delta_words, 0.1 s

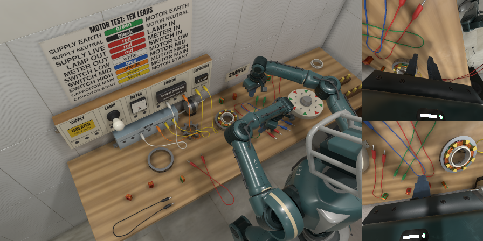R 351 1137 933, 1 100 0, -87 1 -49, 0. L 384 1183 758, -25 97 7, -27 0 -96, 26. Base. Camera 1288, -1 83 56, 100 1 0

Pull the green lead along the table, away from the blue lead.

R left 2 down 52 away 6 tipaway 0 open 1 L left 8 down 32 away 3 tipaway 0 B500500500
